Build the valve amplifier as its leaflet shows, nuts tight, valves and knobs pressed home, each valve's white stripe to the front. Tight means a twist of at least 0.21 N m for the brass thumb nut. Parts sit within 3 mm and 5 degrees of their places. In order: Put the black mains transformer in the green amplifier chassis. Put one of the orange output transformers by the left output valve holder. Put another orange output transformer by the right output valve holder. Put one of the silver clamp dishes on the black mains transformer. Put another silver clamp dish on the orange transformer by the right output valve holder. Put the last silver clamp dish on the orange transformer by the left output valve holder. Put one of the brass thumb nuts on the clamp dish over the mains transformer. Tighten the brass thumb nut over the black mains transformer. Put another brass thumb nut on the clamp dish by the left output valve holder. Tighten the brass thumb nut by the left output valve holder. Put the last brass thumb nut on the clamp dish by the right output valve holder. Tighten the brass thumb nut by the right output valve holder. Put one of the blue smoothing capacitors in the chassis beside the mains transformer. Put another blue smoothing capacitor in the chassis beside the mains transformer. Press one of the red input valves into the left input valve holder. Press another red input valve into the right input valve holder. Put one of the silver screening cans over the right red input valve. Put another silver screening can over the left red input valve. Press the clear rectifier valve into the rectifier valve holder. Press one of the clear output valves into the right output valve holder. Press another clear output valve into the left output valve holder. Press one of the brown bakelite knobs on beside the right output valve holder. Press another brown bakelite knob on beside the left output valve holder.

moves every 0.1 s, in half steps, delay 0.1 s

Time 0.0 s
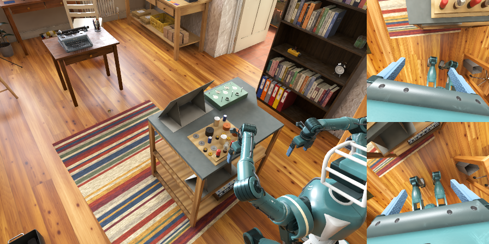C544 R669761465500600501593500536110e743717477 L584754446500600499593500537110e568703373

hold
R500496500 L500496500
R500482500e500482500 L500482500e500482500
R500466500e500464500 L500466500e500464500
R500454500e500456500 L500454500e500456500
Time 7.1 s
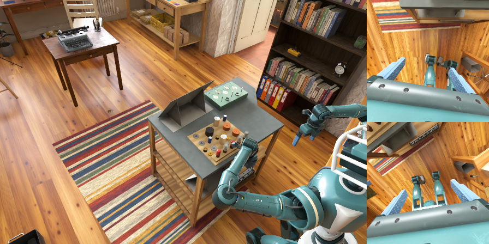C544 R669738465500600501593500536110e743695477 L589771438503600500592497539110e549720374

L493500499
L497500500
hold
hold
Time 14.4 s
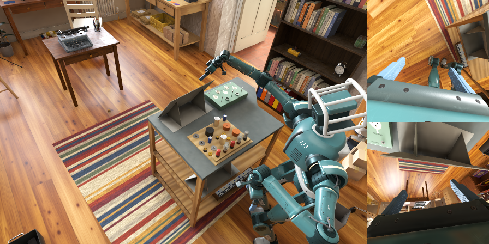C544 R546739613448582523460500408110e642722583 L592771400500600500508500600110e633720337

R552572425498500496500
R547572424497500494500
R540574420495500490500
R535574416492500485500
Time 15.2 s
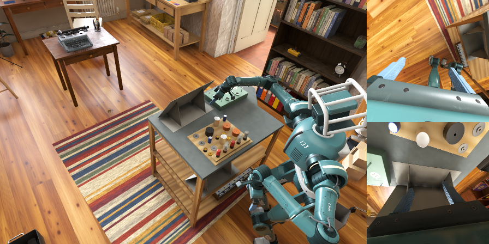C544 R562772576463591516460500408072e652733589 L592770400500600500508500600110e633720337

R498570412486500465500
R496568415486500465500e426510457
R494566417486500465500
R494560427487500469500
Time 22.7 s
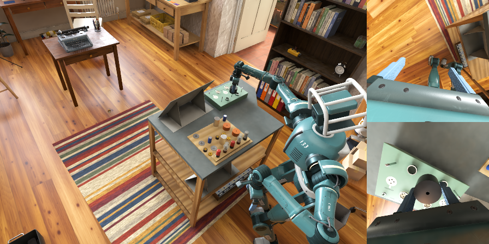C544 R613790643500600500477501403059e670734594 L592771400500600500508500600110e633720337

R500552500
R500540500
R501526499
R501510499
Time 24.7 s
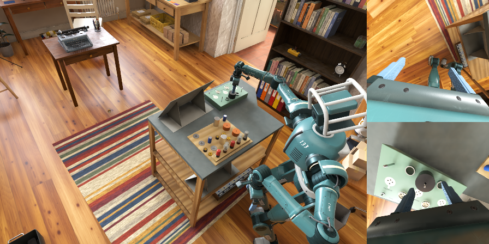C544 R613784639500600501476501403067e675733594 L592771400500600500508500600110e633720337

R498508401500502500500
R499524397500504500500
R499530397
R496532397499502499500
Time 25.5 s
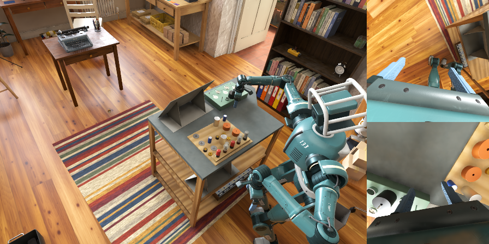C544 R611792598500600501473501404067e686732594 L592771400500600500508500600110e633720337

R498530398499504499500
R498530398
R498530398497502500500
R496530400499502501500
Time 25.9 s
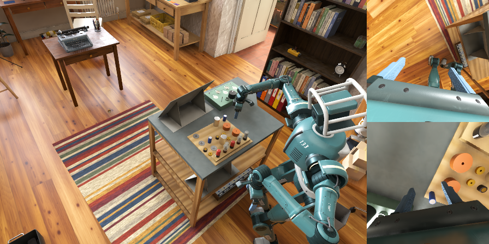C544 R610799573500600500470501404067e680734594 L592771400500600500508500600110e633720337

R497528405500502500500e452508497 Le500502500
R497526414499502499500e449508494
R497522438e457506494
R501522463499502499500
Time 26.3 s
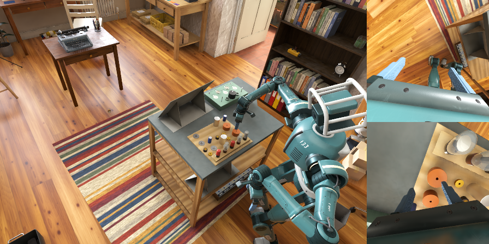C544 R609805553500600500469500405067e670736594 L592771400500600500508500600110e633720336

R499510486
R501504496
hold
hold
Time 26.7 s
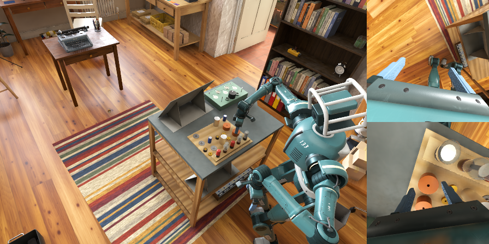C544 R609807550501600500468500405067e668737593 L592771400500600500508500600110e633720336

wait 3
R499516499501500501500
R499532499
R499534499501500501500
R500526500
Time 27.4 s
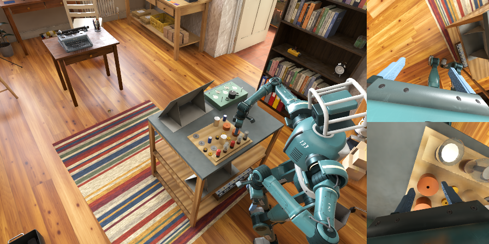C544 R609811550500600500468500405067e667738593 L592771400500600500508500600110e633720336

hold
R501504499
hold
R500500500500500500480
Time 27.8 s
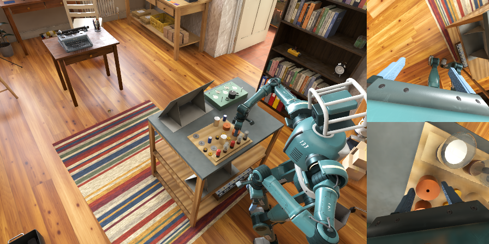C544 R609814550500600501468500405067e667739593 L592771400500600500508500600110e633720336

hold
hold
hold
hold
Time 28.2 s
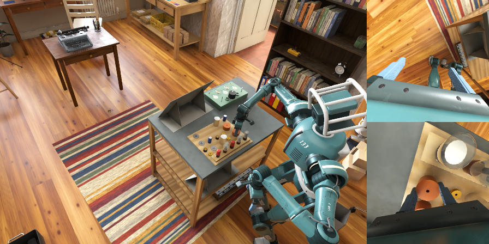C544 R609814550500600501468501405052e667739593 L592771400500600500508500600110e633720336

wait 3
R500480500
R500464500499500501500
R500462500
R501470499
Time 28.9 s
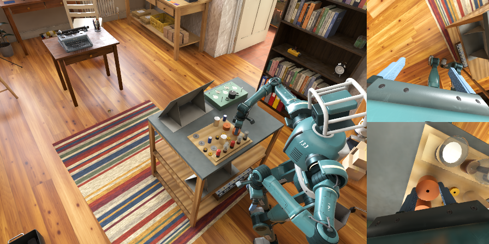C544 R609809550499600500468500405052e668737593 L592771400500600500508500600110e633720337

R500480497
hold
hold
hold
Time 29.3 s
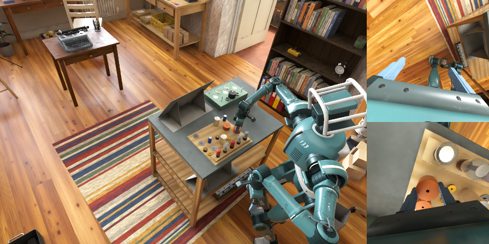C544 R609806550499600500468500405052e669737593 L592771400500600500508500600110e633720336

hold
hold
R499500501
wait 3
B499498504
B496493515
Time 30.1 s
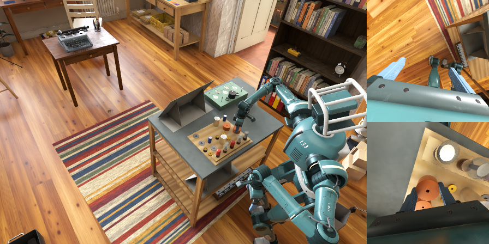C544 R608807550499600500468500405052e668737594 L592771400500600500508500600110e634720337

B493488525
B493488524
B497493513
hold
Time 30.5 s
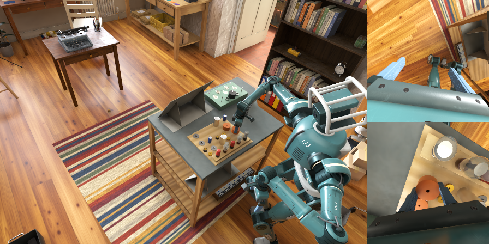C544 R606807549499600500474500404052e663737596 L599770398500600500502500600110e643720337

hold
hold
hold
hold
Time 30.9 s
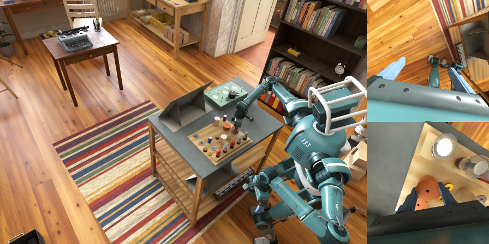C544 R606807549499600500474500403052e663737596 L599770398500600500502500600110e643720337

hold
R501466501
R503438511
R511436542
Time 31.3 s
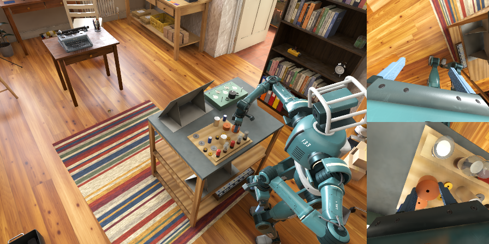C544 R606800550499600500474500403052e665736597 L599771398500600500502500600110e643720338

R519452574500498500500
R525470595
R526480602500498500500
R526484602501496499500
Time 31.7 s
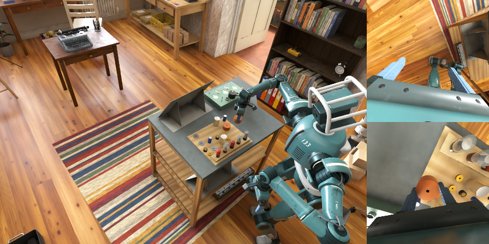C544 R611793569499600500475499403052e681732598 L599771398500600500502500600110e643720337

R526486602
R525486604
R525484604500498500500e545500498
R526484602
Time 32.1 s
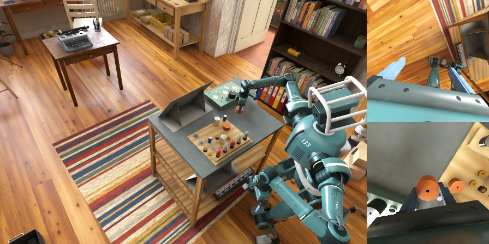C544 R617790588500600500477500403052e690731598 L599771398500600500502500600110e643720337

R526486602501498501500
R528486603
R525484604500498500500
R525484604500496500500
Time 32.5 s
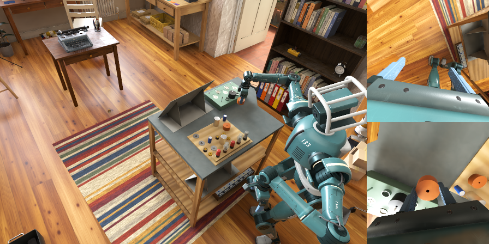C544 R624787614499600499478499402052e697730596 L599771398500600500502500600110e643720337

R526486602
R526486602503498500500e489506503
R525486601e478508504
R523486602501498499500e465506506
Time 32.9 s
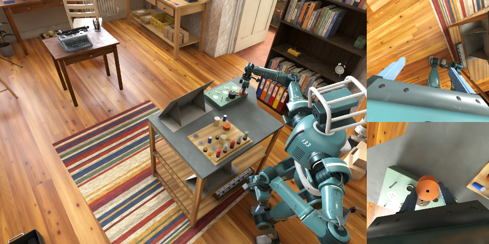C544 R630785636500600500480500402052e694731597 L599771398500600500502500600110e643720337

R523486602500496500500
R522488598
R520494588503498500500
R513510557
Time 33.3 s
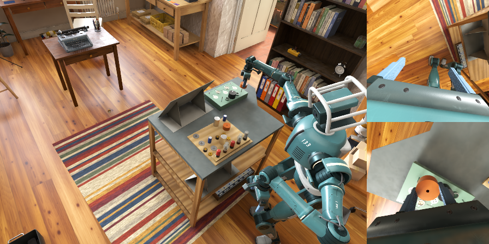C544 R636782657500600499482499402052e682732598 L599770398500600500502500600110e643720337

R504522525
R500516508
hold
R499498499
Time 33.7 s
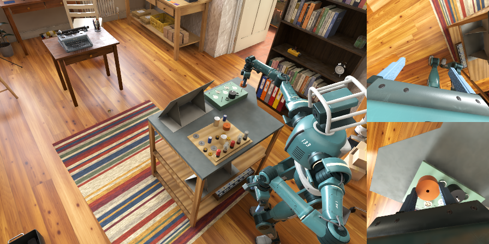C544 R637786661500600500482500402052e679732598 L599771398500600500502500600110e643720337

hold
hold
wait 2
R499508499
R497520497
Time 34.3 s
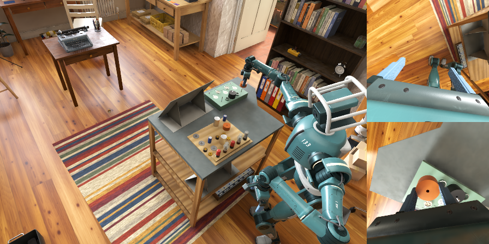C544 R637786661500600500482500402052e679732598 L599771398500600500502500600110e643720337

R497520497
R499516499500500497500
R500524500
R500536500500500500500
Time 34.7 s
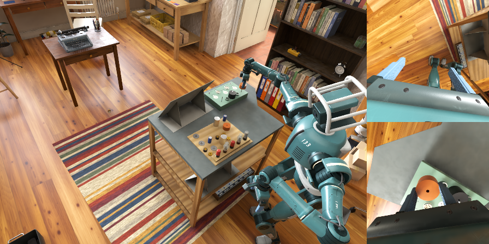C544 R637792660501600500482500402052e678733598 L599771398500600500502500600110e643720337

R501542501
R500542500
R500534500
R500522500
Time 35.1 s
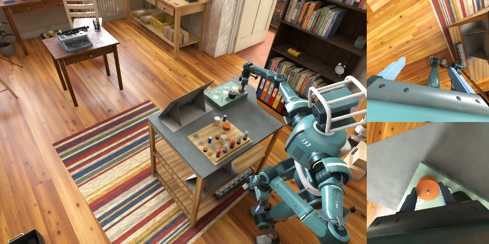C544 R637801660501600500482500402052e677734598 L599771398500600500502500600110e643720337

hold
hold
hold
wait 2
R501502499500500500511
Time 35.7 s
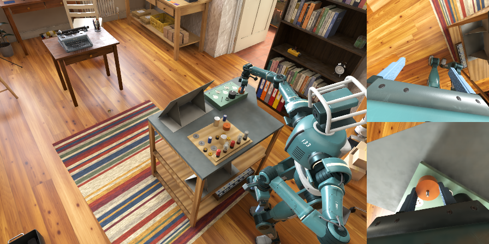C544 R637802660501600500482500402052e676734598 L599771398500600500502500600110e643720337

hold
R500502500
hold
hold
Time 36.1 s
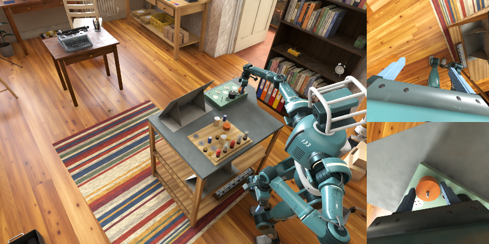C544 R637803660500600500482501402063e677734598 L599771398500600500502500600110e643720337

hold
R500468500
R498436496
R490424475500502500500
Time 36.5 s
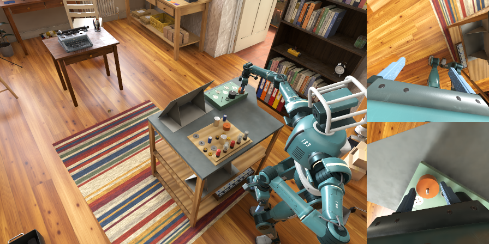C544 R637798660500600500482500402063e677734598 L599771398500600500502500600110e643720337

R481430450500506500505
R471458428500508500500
R464488411499510499500e541498499
R460506401499510499500e528502499
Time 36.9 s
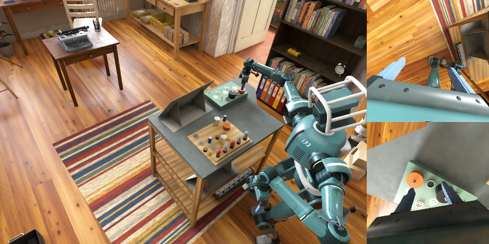C544 R631787648500600501478501402068e686731598 L599771398500600500502500600110e643720338

R458510400499510499500e518502498
R460510399499510499500
R461510400497510500500
R458510400499510501500
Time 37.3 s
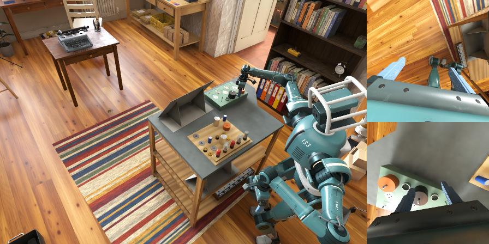C544 R622788627501600501471501404068e690731597 L599771398500600500502500600110e643720338

R458510400499510501500
R458510400499510499500
R460510401499510499500
R458510403497510500500
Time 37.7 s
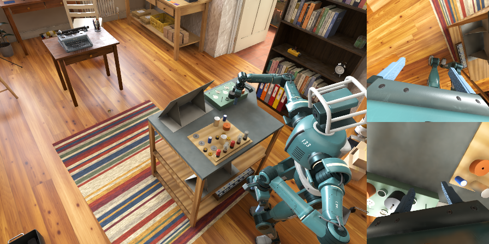C544 R611791603501600501463501407068e685731598 L599771398500600500502500600110e643720338

R458510403499510501500
R460510401500510500500
R460510401500510500500
R460510401499510499500
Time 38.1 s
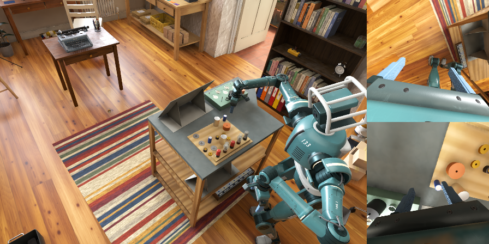C544 R603792584500600501457501410068e678733598 L599771398500600500502500600110e643720338

R461516406497510500500e433510491
R469538424499508501500e444508490
R478558447500506500500
R487556472
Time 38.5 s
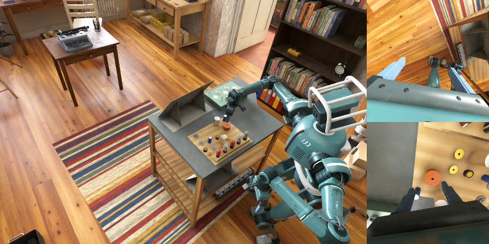C544 R595799566500600500451500413068e664735596 L599771398500600500502500600110e643720338

R495542490
R500522500
hold
hold
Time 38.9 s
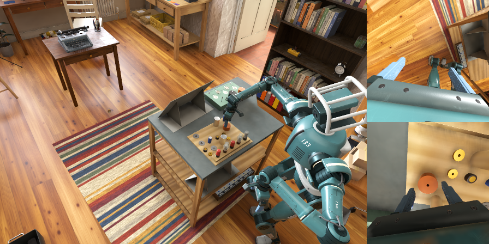C544 R594806564501600500450500413068e660738595 L599771398500600500502500600110e643720338

hold
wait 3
R499518499
R499536499500500503500
R500538500
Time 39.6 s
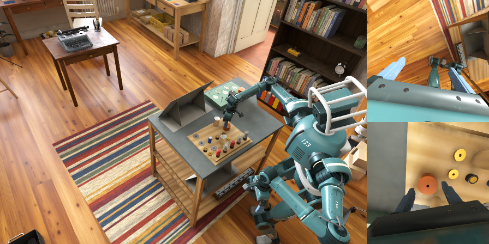C544 R593810564500600500450500413068e660738595 L599771398500600500502500600110e643720337

R500528500
R500516500
hold
hold
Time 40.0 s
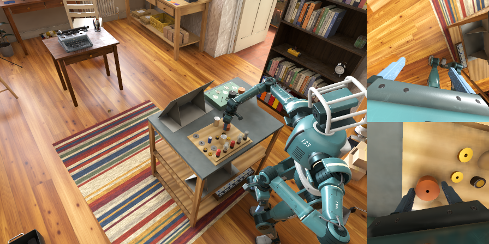C544 R594814564499600500450500413068e659739595 L599771398500600500502500600110e643720337

R499500501500500500479
hold
R500500500
hold
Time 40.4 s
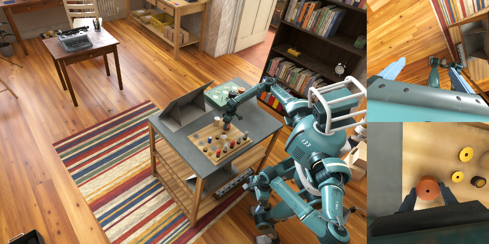C544 R593814564499600500450500413055e659739595 L599771398500600500502500600110e643720337

hold
hold
R500470500
R501440501
R504418514
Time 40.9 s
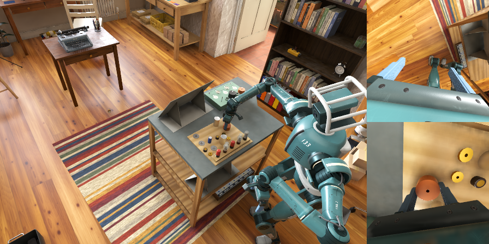C544 R593810564499600500450500413055e661738595 L599771398500600500502500600110e643720338

R513414531
R523430558
R531454579
R533470589
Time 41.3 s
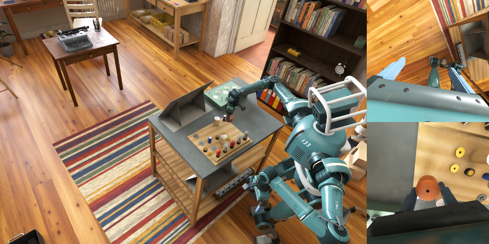C544 R596796571499600500450500413055e667735597 L599771398500600500502500600110e643720337

R529474593
R516476595
R505476596
R489476595
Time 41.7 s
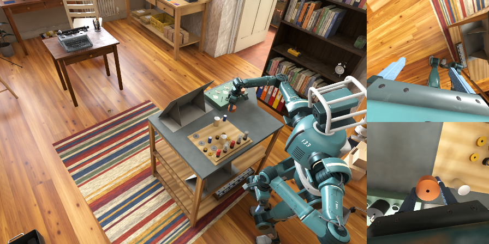C544 R603789594500600500450499413055e678732598 L599770398500600500502500600110e643720337

R475476593
R463476588
R455478586
R453488579e433500488 Le500502500
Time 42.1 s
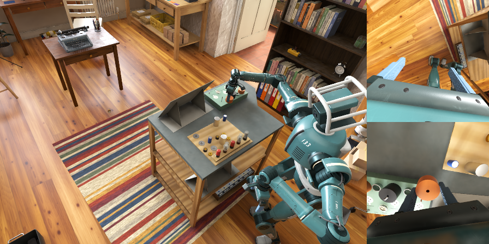C544 R599785612500600499450499413055e673733598 L599770398500600500502500600110e643720337

R458500567
R472512540
R489524515
R497518503
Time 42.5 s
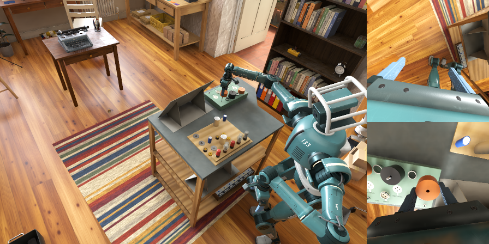C544 R591785626500600499450500413055e660734595 L599771398500600500502500600110e643721337

hold
hold
hold
hold
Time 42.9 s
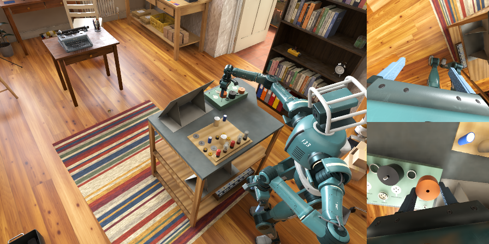C544 R591788626500600500450500413055e660734595 L599771398500600500502500600110e643721337

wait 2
R497506500501500499500
R496516499
R497524500
R500530500
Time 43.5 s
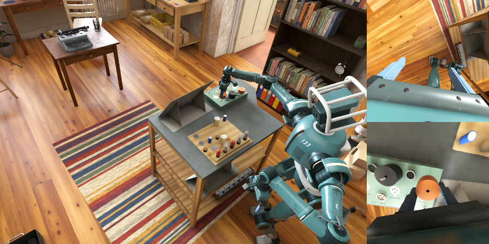C544 R590791626501600501450501413055e658735595 L599771398500600500502500600110e643721337

R501542499
R500550500
R501542501
R500528500
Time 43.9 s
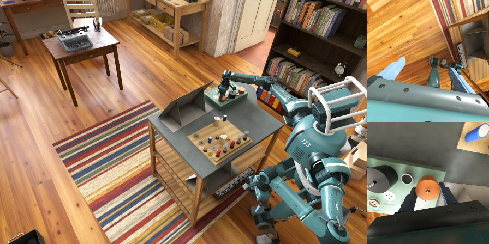C544 R590801626501600501450501413055e658737595 L599771398500600500502500600110e643721337

R500512500
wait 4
R500498500
hold
hold
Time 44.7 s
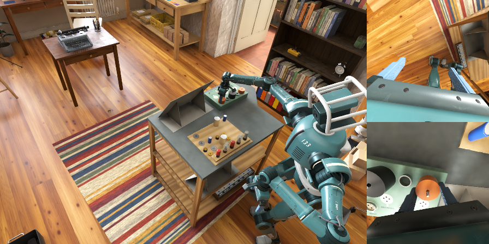C544 R590802626501600501450501413055e658738595 L599771398500600500502500600110e643721337

hold
R500500500500500500510
R500500500500500500508
hold
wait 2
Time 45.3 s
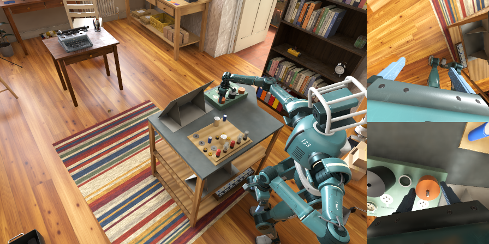C544 R590802626501600501450501413063e658738595 L599771398500600500502500600110e643721337

hold
R500468500
R500432500
R501406499
R500396497
